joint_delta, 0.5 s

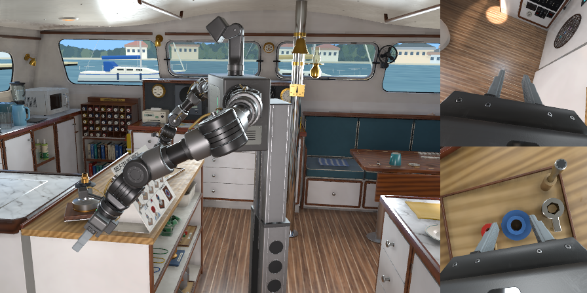R joints 48 90 -96 88 -17 -13 -63, 363 -726 85, 41 -24 -88, -51 -86 0, 66. L joints 86 71 -113 96 -24 -12 -81, 591 499 192, 63 -11 -77, -17 -99 0, 37. Torso joints 931. Camera 404 1560 707, -18 -96 -23, -98 18 1

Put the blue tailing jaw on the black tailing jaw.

R494493496493510500501500
